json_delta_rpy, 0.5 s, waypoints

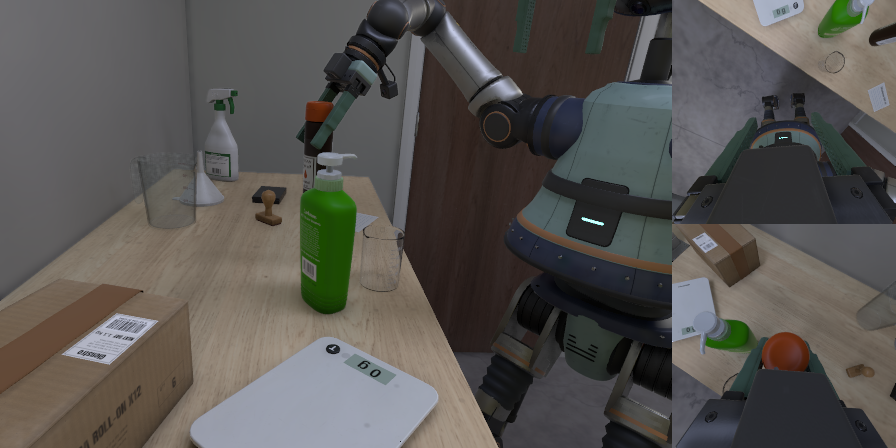R 492 -324 238, 57 -10 -82, -17 -98 0, 45. L 347 -22 391, 0 0 -100, 0 -100 0, 80. Camera 928 266 353, -61 -72 -34, -77 63 5

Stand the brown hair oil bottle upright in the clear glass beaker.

{"right": {"position": {"x": -56.3, "y": 99.6, "z": 0.7}, "rotation": {"roll": 0.3, "pitch": 0.1, "yaw": 0.1}, "grip": 0.45}, "left": {"position": {"x": -0.2, "y": -0.1, "z": 0.1}}}
